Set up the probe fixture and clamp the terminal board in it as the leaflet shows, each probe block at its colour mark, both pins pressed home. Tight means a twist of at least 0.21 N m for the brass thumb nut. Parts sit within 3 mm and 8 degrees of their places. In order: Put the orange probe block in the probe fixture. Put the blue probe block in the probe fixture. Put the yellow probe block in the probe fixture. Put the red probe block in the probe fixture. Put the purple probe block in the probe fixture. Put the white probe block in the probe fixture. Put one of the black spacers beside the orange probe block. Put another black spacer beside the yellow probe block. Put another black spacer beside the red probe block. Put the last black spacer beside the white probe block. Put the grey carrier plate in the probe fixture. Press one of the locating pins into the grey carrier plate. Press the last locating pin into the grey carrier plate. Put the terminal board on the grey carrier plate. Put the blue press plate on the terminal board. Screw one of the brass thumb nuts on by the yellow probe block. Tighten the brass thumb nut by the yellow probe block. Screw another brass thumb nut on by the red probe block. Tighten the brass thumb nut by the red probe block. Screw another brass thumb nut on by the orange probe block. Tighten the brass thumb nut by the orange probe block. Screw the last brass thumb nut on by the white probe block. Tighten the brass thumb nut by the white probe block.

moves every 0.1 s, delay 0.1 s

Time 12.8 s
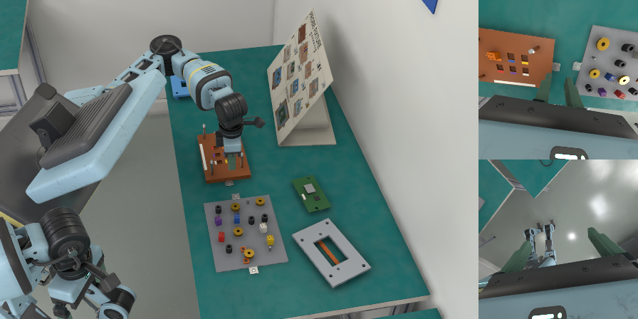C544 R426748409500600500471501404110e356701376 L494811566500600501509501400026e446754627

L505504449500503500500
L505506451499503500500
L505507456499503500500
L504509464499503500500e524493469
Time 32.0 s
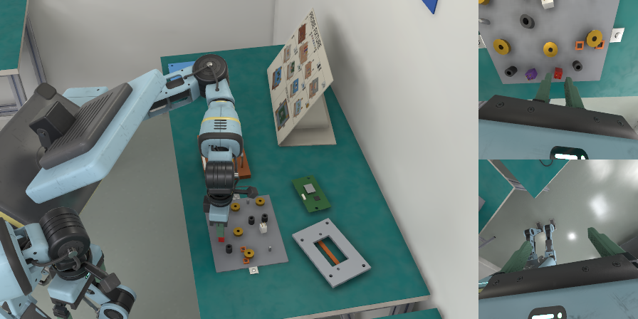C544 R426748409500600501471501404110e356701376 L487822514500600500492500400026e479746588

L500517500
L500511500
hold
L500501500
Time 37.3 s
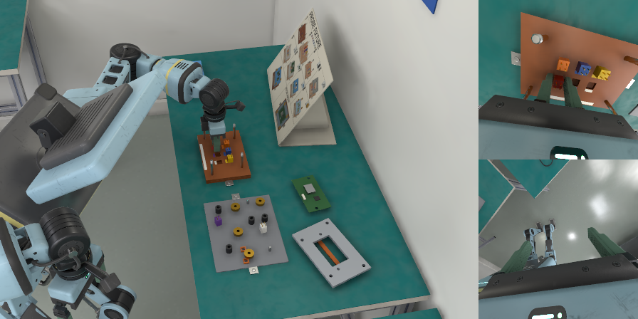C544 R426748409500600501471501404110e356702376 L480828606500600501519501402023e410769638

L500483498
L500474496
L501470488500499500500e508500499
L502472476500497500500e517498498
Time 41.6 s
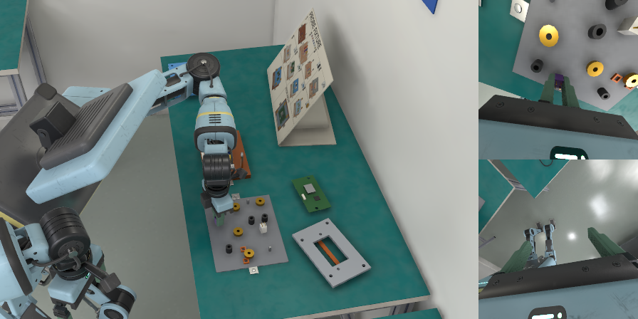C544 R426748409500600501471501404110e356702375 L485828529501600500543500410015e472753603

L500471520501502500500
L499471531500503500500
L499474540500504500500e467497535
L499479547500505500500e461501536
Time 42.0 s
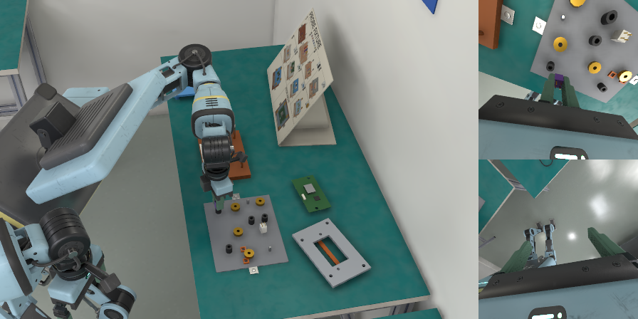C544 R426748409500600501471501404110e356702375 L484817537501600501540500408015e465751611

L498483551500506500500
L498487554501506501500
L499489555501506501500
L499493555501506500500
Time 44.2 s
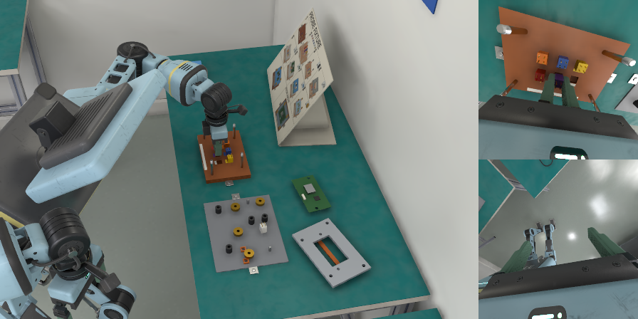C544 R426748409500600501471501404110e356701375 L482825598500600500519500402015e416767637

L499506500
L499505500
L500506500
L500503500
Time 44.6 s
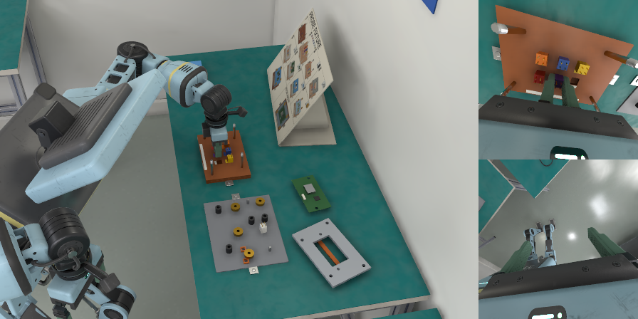C544 R426748409500600501471501404110e356701375 L482827598500600500519500402015e416767637

hold
hold
L500501500500500500510
L500501500500500500508
hold
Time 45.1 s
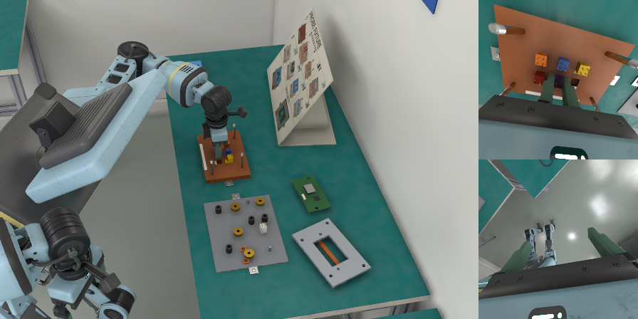C544 R426748409500600501471501404110e356701375 L482828598500600500519500402023e416767637

hold
L500496500
L500491500
L501483499
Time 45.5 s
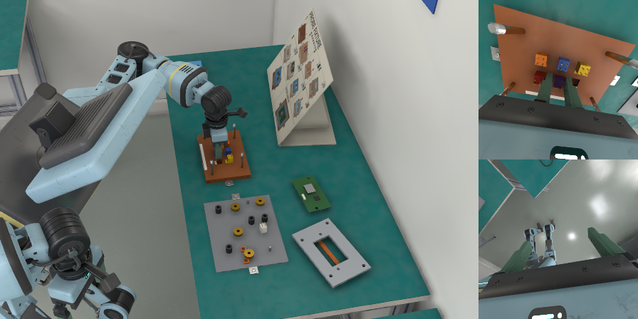C544 R426748409500600501471501404110e356701375 L482827598500600500519500402023e416767637

L502474496
L505471488e512498498
L510474476500499500500e525494495
L516480466500498500503
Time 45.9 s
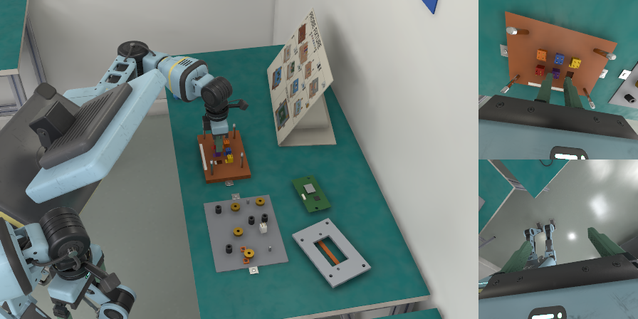C544 R426748409500600501471501404110e356701375 L483817595500600500519500402023e418766637

L519487458500498500500
L521493453500497500500
L522496451500497500500
L522499450500498500500
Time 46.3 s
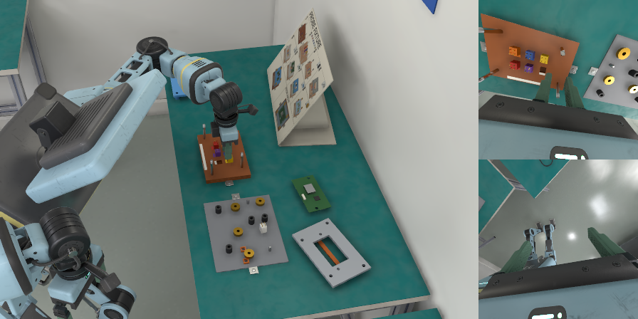C544 R426748409500600500471501404110e356701375 L491811578500600501523501403026e436759632

L521501451499498500500
L521501451499497500500e542482467
L522501451
L523502451500498499500
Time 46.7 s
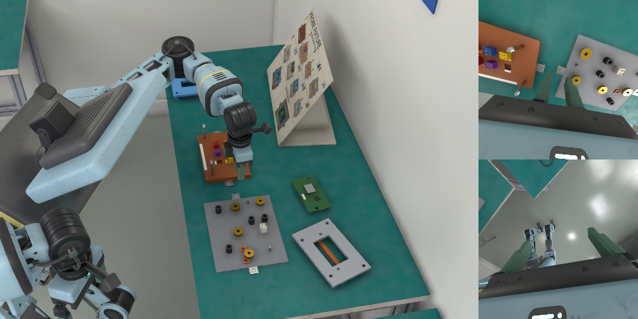C544 R426748409500600500471500404110e356701375 L500811557500600501526501404026e456751619

L522504451500497500500
L521505453
L520507456499498499500
L516510464
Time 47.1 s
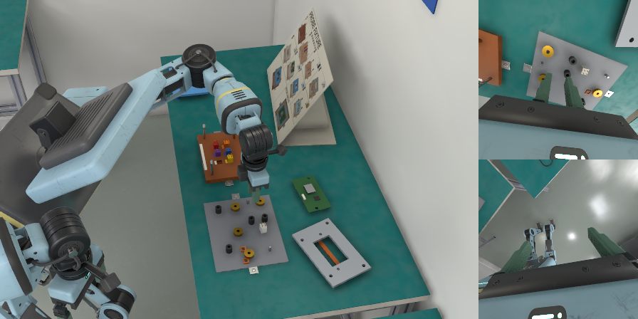C544 R426748409500600500471501404110e356701375 L510812536500600501529501404026e472747601

L512512472500499500500e515501471
L508513482500499500500e509500481
L504511492e504504493
L501508499e501504499
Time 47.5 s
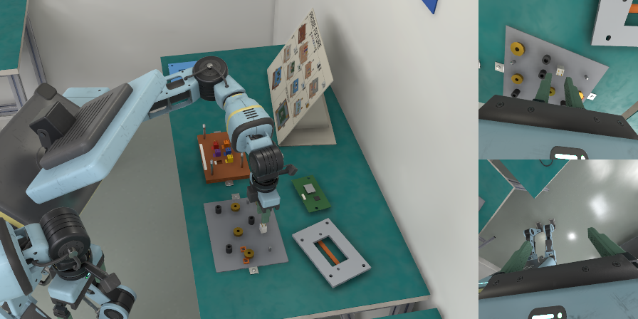C544 R426748409500600501471501404110e356701375 L516817523500600501532501405026e479748589

hold
hold
hold
hold
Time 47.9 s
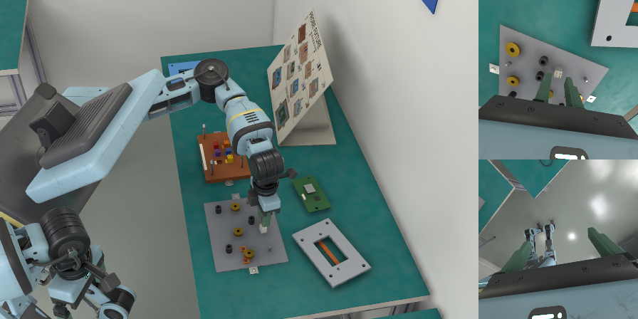C544 R426748409500600501471501404110e356701375 L516819522500600501532501405026e479749588

hold
L500505500500501500500
L500511500
L500517500500501500500
L500520500
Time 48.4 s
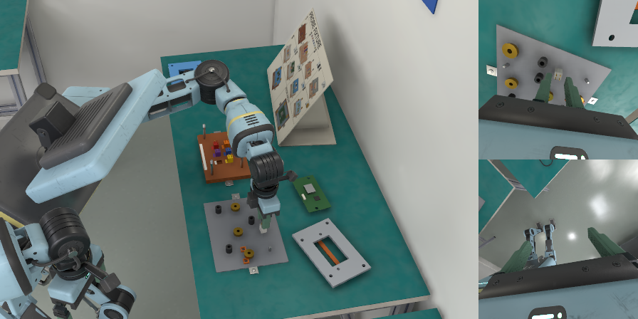C544 R426748409500600501471501404110e356701375 L516822522500600501531500405026e480750588

L500517500
L500511500
L500505500
hold
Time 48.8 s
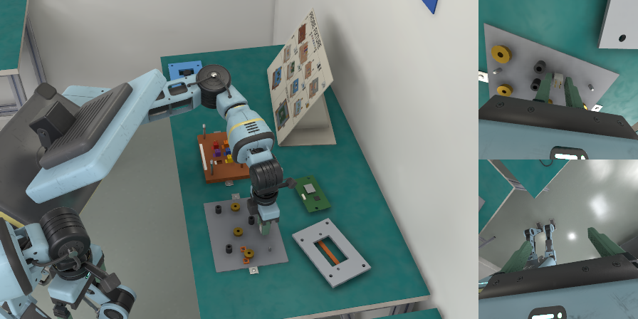C544 R426748409500600501471501404110e356701375 L516829522500600501530501405026e480753587

hold
L500500500500500500474
hold
hold
hold
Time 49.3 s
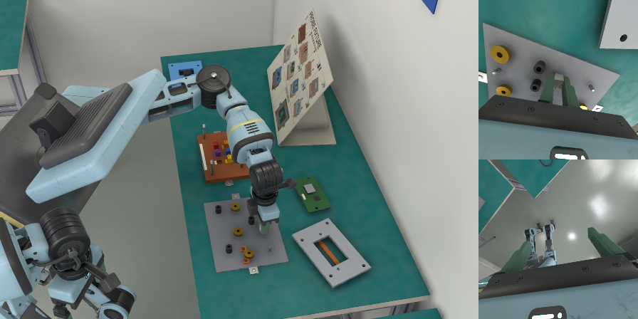C544 R426748409500600501471501404110e356701375 L516829522500600501530501405015e480753587

L500499500
L500494501
L499488503
L495482511500501500500
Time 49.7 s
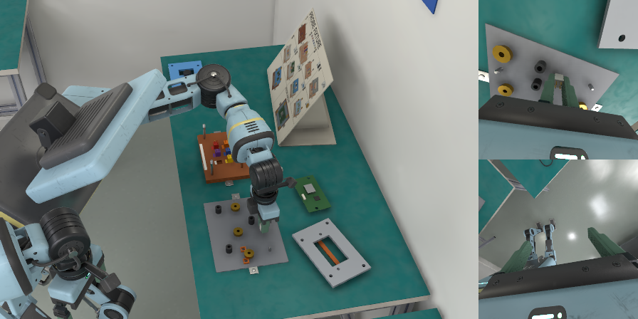C544 R426748409500600501471501404110e356701375 L516827523500600501530500405015e480753588

L490478521e489488523
L485479531500501500500e482489531
L481483539500502500500e477494537
L479489544500503501500
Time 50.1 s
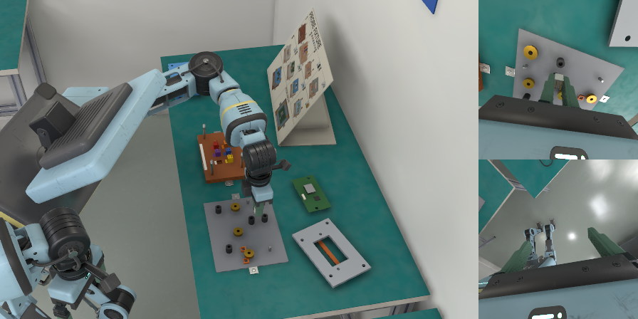C544 R426748409500600501471501404110e356701375 L511819533501600500529500404015e475749597

L478493546
L477496547501502500500
L477497548501503500500
L477498547
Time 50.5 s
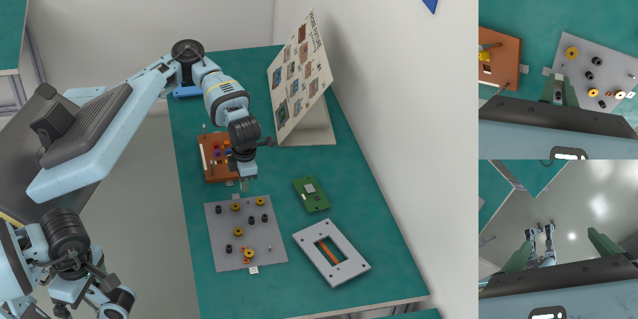C544 R426748409500600501471501404110e356701375 L501816553501600500525500403015e461751615

L478499547500502501500
L478502547500503500500
L478504546
L480507542501502500500
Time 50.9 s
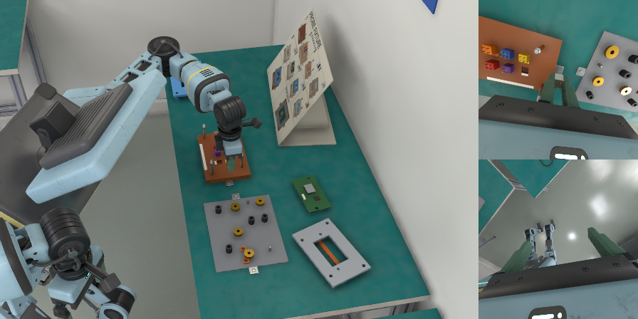C544 R426748409500600501471501404110e356701375 L491816574501600500521500402015e442757629

L482510537501502501500
L486514528
L491516519500501500500e480510504
L496514510e490507502
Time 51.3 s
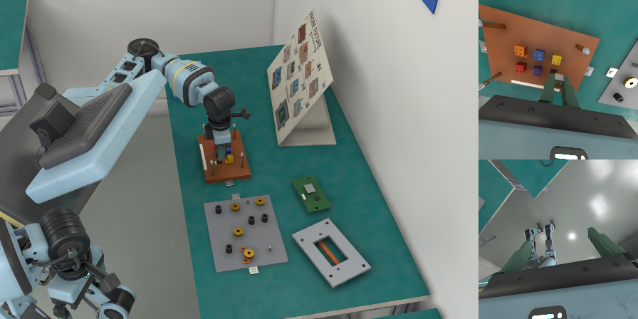C544 R426748409500600501471501404110e356701375 L484821588500600500519501402015e425763636

L500510503e498502500
L500506500
hold
hold
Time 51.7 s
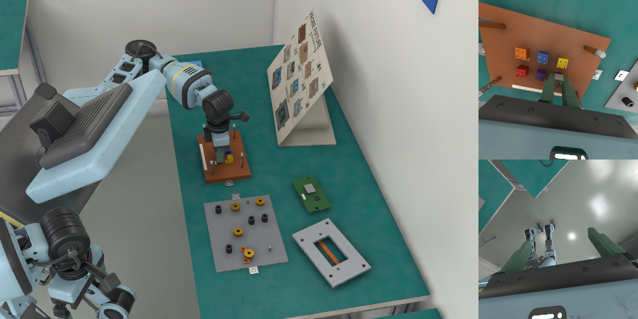C544 R426748409500600501471501404110e356701375 L483825590500600500519500402015e422765636

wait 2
L500501500
L500503500
L500505500
L500506500
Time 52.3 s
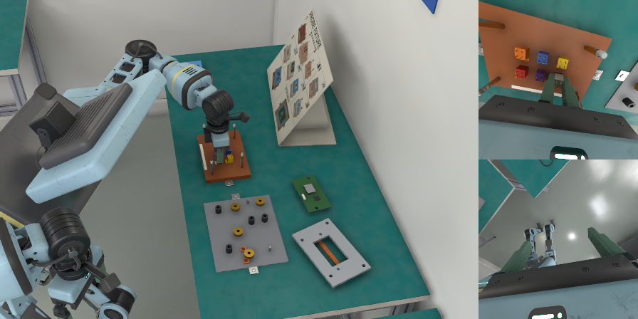C544 R426748409500600501471501404110e356701375 L483825590500600500519500402015e422765636

L499506500
L500505500
L500503500
L500501500
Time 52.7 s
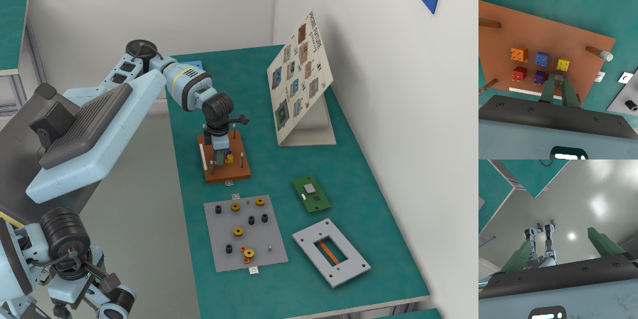C544 R426748409500600501471501404110e356701375 L483828590500600500519500402015e422765636

hold
hold
L500501500500500500510
L500501500500500500508
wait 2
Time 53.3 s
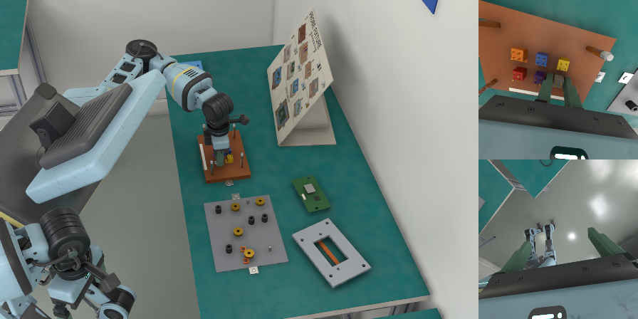C544 R426748409500600501471501404110e356701375 L483828590500600500519500402023e422765636

L500497500
L500492500
L500483500
L500472499
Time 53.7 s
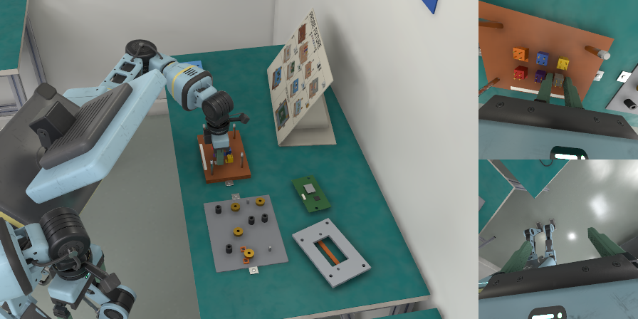C544 R426748409500600501471501404110e356701375 L483826590500600500519500402023e422764636

L500466493
L500467484
L500474473500500500505
L501483461
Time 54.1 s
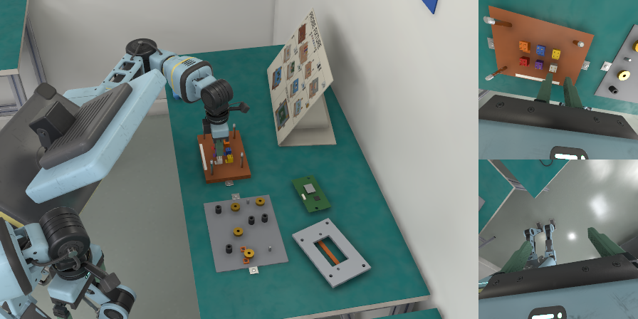C544 R426748409500600501471501404110e356701375 L483812585501600500519500402023e424763636

L500492453
L500500450
Re499500500 L500506449e543482478
L500510450
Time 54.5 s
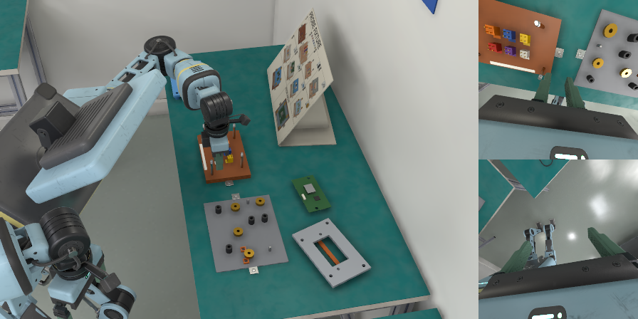C544 R426748409500600500471501404110e356701375 L484809564501600501519500402028e439757630

L500513453500500500500
L500517458
L500519467
L500521478
